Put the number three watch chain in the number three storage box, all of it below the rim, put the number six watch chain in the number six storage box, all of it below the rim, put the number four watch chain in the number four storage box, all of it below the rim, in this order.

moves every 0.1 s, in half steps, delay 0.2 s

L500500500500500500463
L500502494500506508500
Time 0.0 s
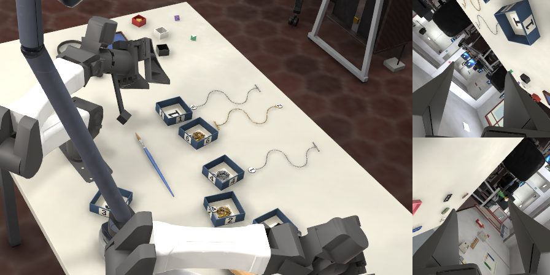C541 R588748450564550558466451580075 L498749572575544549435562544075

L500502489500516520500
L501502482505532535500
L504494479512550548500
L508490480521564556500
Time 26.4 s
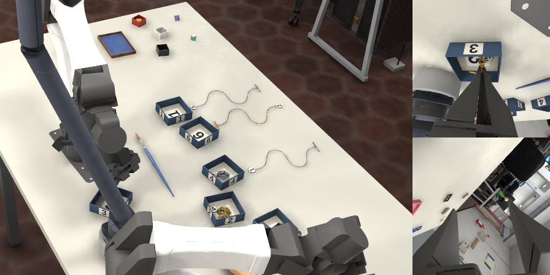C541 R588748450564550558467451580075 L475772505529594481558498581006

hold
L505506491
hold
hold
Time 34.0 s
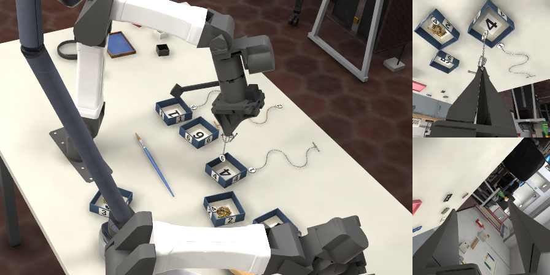C541 R588748450564550558467451580075 L536745530529594484540503592003

hold
hold
hold
hold
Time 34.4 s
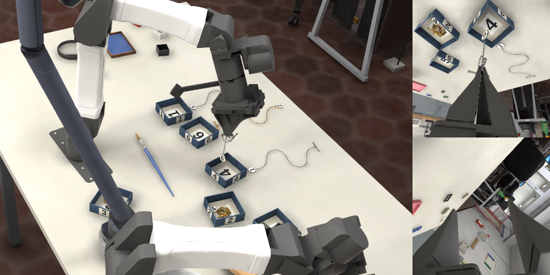C541 R588748450564550558467451580075 L536745530529594484540503592003

hold
hold
hold
hold
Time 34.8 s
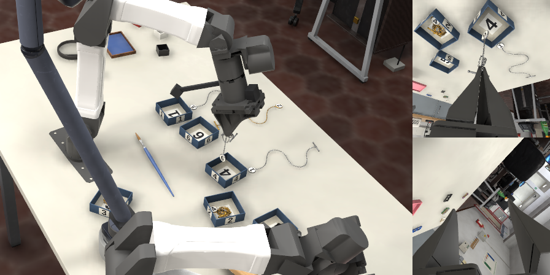C541 R588748450564550558467451580075 L536745530529594484540503592003

L499474499501502499500
L496466501500500500500
L490444510501496499500
L485432524503492497500
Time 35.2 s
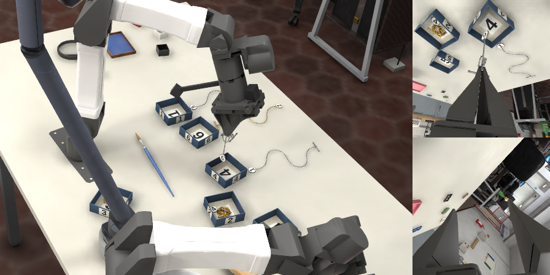C541 R588748450564550558467451580075 L536744530529594484540503592003

L473438551503484500500
L459448580503474500500
L455464610503466500500
L456478621501462496500
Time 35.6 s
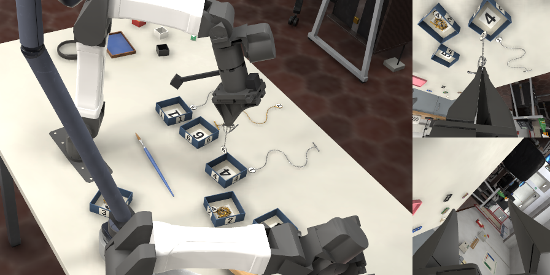C541 R588748450564550558467451580075 L535737534530594486535503594003

L458490618501464493500
L460504608501468493500
L465506591501474493500
L472504576501480493500
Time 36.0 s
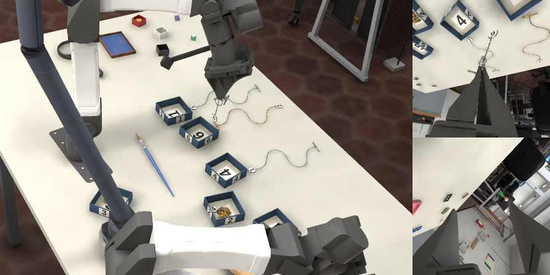C541 R588748450564550558467451580075 L529735552534594493515502599003

L480500556501486493500
L484498540501490493500
L491498524501494493500
hold
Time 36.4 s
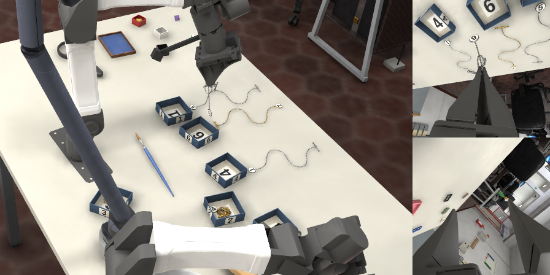C541 R588748450564550558467451580075 L525736563535594498504501600003

hold
hold
hold
hold
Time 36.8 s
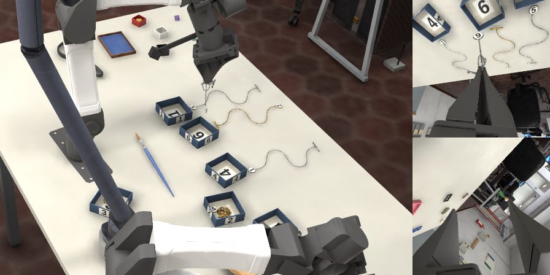C541 R588748450564550558467451580075 L525736564535593498502501600003

hold
hold
hold
hold
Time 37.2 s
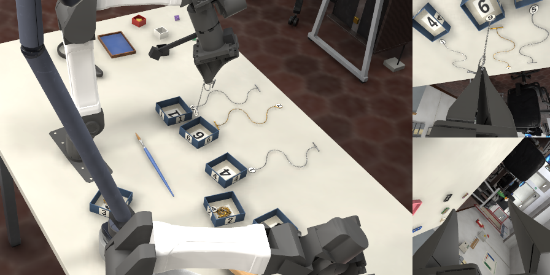C541 R588748450564550558467451580075 L525736564536593498502501600003

hold
hold
hold
hold
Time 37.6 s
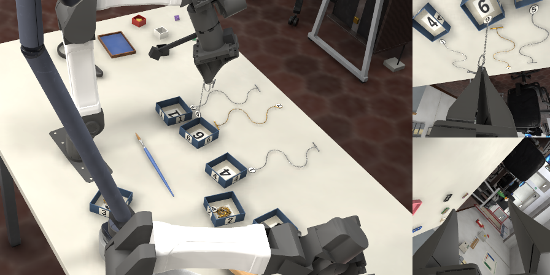C541 R588748450564550558467451580075 L525736564536593498502501600003

hold
hold
hold
hold
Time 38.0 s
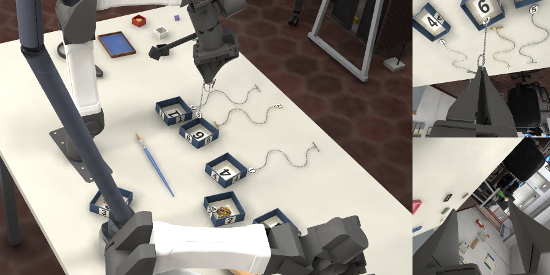C541 R588748450564550558467451580075 L525736564536593498502501600003

hold
hold
hold
hold
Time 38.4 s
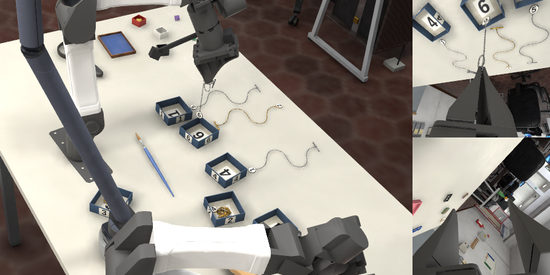C541 R588748450564550558467451580075 L525736564536593498502501600003

hold
hold
hold
hold
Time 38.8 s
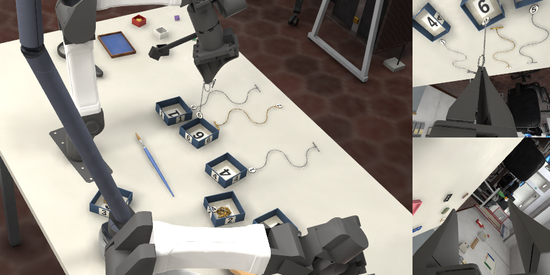C541 R588748450564550558467451580075 L525736564536593498502501600003

L501510496498500493500
L501526490
L500546489498498493500
L503558491
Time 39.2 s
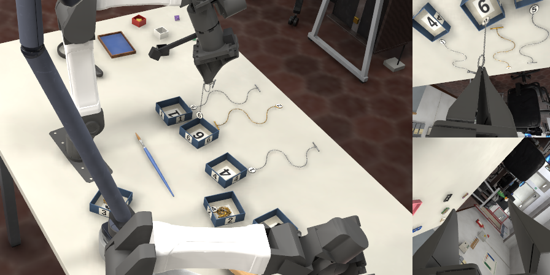C541 R588748450564550558467451580075 L524738564536593498502501600003

L504564499500498492500
L507566504
L509568505501500490500
L510572507501500490500
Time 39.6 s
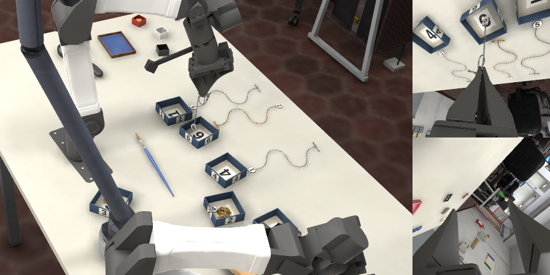C541 R588748450564550558467451580075 L522748563534594497502502600003

L513576507501500493500
L511578508
L511578508
L510580510
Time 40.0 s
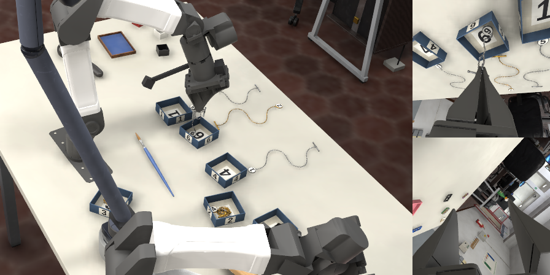C541 R588748450564550558467451580075 L521759562534594497502503600003

L509574508
L510566507
L513556507
L513546507501502493521
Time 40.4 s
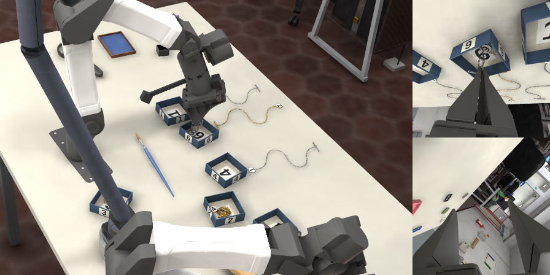C541 R588748450564550558467451580075 L520770562533594497502503600003

L511534505
hold
hold
hold
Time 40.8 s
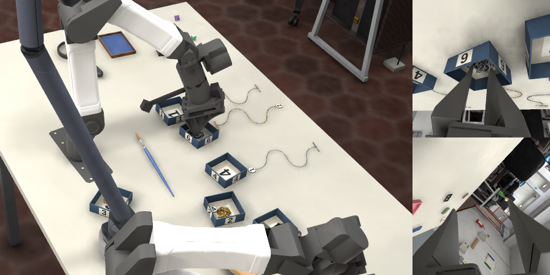C541 R588748450564550558467451580075 L521775563535594498502502600024

L501512501
hold
hold
hold
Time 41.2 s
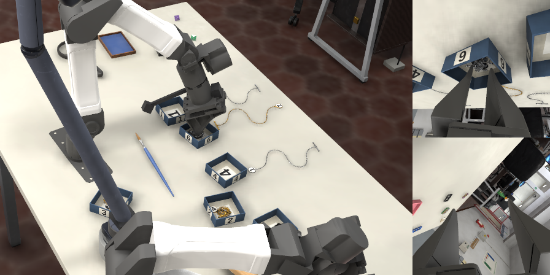C541 R588748450564550558467451580075 L522775563537593498502501600024

L493486499497500503500
L490456496
L491420492497504503500
L501382484499508499514
L511370460501520496500
L510382429500534497500
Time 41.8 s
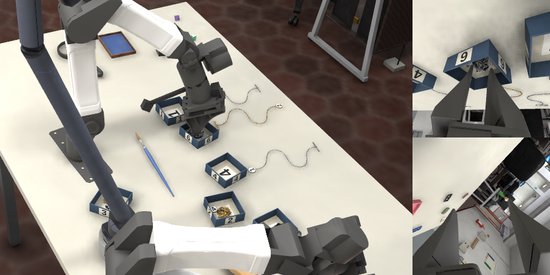C541 R588748450564550558467451580075 L521771563535594497503502600024

L502416397497546506500
L495450381495552514500
L493474377495554517500
L499488380496554516500
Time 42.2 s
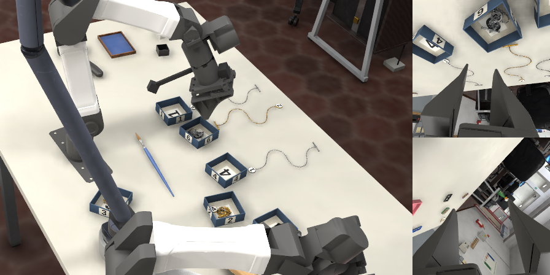C541 R588748450564550558467451580075 L526754554539592494517500599038

L505500380497554514500
L509508381497554511500
L512508384499554507500
L518504384499556504500
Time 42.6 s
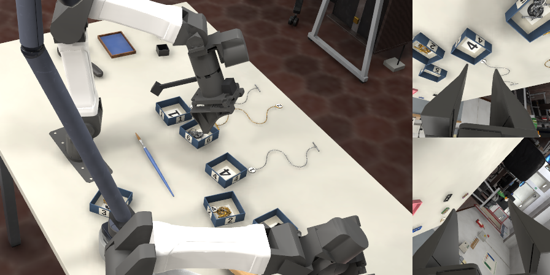C541 R588748450564550558467451580075 L526752537530594483543502590038

L522502385497556503500
L526502386497554503500
L524502401497548503500
L518504418497540503500
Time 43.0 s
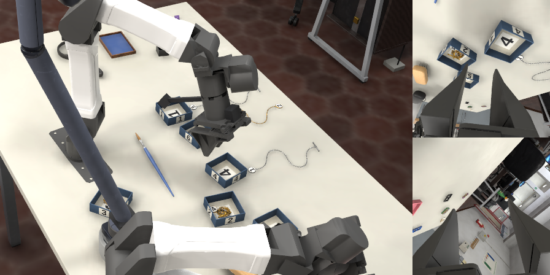C541 R588748450564550558467451580075 L529753520523594476565503576038

L510502446497528503500
L505502469
L501500484500510503500
hold
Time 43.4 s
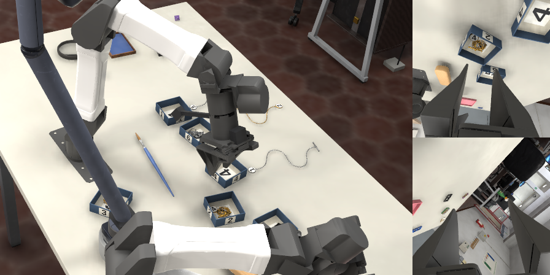C541 R588748450564550558467451580075 L532753508518594472578504563038

hold
L514516483499496499500
L528536474497488494500
L536564465498478493500
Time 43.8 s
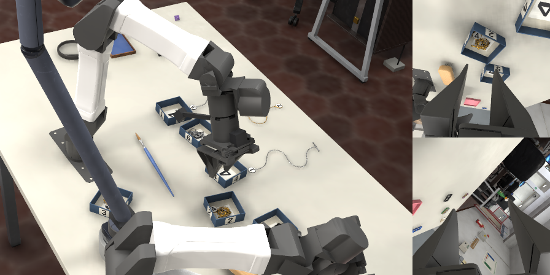C541 R588748450564550558467451580075 L532753507517594471579504562038

L540590461498470493500
L529602467501470496500
L522600474500472497500
L521584481
